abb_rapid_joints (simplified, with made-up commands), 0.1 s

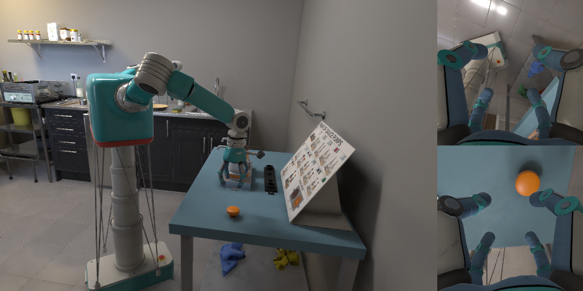R joints 69 115 -98 102 -73 60 -5, 280 -628 124, 0 0 -100, -100 1 0, 61, tips 0 -37 123, 37 0 123, 0 37 123, -38 0 123. L joints 78 82 -60 102 -77 99 68, 435 385 282, 0 0 -100, 88 48 0, 70, tips 0 42 123, 41 0 123, 0 -41 123, -42 0 123. Torso joints 509. Base. Camera -171 -1313 500, 47 83 -29, 88 -48 4
T_ROB_R: MoveAbsJ [68.5,114.8,-97.9,101.5,-73.5,60.5,-4.8], v10, fine, tool0;
T_ROB_R: g_MoveTo 61.1;
T_ROB_R: Set_thumb [0.0,-37.1,122.9];
T_ROB_R: Set_index [37.5,0.0,123.0];
T_ROB_R: Set_middle [0.0,37.4,123.2];
T_ROB_R: Set_ring [-37.9,0.0,122.7];
T_ROB_L: MoveAbsJ [78.1,81.9,-59.6,102.1,-77.4,99.4,68.1], v10, fine, tool0;
T_ROB_L: g_MoveTo 69.7;
T_ROB_L: Set_thumb [0.0,41.6,122.8];
T_ROB_L: Set_index [41.2,0.0,122.7];
T_ROB_L: Set_middle [0.0,-41.5,122.9];
T_ROB_L: Set_ring [-41.7,0.0,122.9];
Set_torso [509.0];
Set_base [0.0,0.0,0.0];

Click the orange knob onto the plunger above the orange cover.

T_ROB_R: MoveAbsJ [63.9,112.1,-102.0,96.5,-70.7,52.7,-10.7], v400, fine, tool0;
T_ROB_R: g_MoveTo 61.7;
T_ROB_R: Set_thumb [0.0,-37.7,122.9];
T_ROB_R: Set_index [38.2,0.0,123.0];
T_ROB_R: Set_middle [0.0,38.2,123.2];
T_ROB_R: Set_ring [-38.6,0.0,122.6];
T_ROB_L: Set_thumb [0.0,41.3,122.8];
T_ROB_L: Set_index [41.5,0.0,122.8];
T_ROB_L: Set_middle [0.0,-41.8,122.9];
T_ROB_L: Set_ring [-41.6,0.0,123.0];
Set_base [-0.2,0.0,0.0];
